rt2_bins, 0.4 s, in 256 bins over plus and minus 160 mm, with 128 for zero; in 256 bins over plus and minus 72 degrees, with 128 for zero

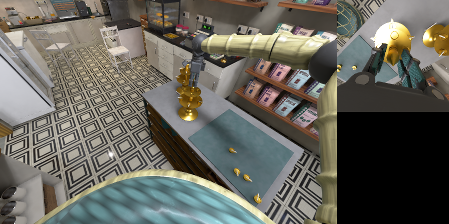R 821 147 1168, 0 0 -100, 100 9 0, 39. Base. Camera 123 31 1642, 62 26 -74, 39 -92 0

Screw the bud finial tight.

0 128 128 128 128 128 208 166 128 128 128
